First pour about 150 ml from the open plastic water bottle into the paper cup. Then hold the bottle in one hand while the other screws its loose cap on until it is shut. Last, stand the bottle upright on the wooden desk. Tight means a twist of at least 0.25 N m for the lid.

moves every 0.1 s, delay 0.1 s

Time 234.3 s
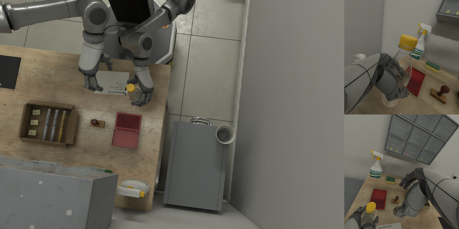C581 R443750319514597479451488413064t512511634i526591636m507591635r489543571e362687347 L459805312445567450434502575037t514479634i524430634m506422635r488416632e510811425

Lt501469492
Lt501469492
L499501501t501469492
L500503501500500501500t501469492
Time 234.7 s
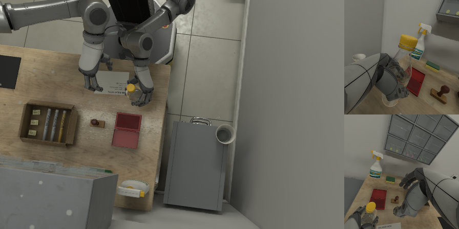C581 R443750319514597479451489413064t512511634i526591636m507591635r489543571e362687347 L459805312445567450434502575037t514479634i524430634m506422635r488416632e510811425

L500504501t501469492
L500504501501499500500t501469492
L500504501t501469492
L500505501t501469492
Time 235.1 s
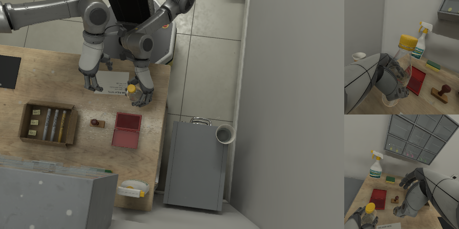C581 R443750319514597479451488413064t512511634i526591636m507591635r489543571e362687347 L459807312445566450433501574037t514479634i524430634m506422635r488416632e510811426

L499498501500500500500t501469492
L499498500t501469492r500505499
Lt501469492
L500499501t501469492
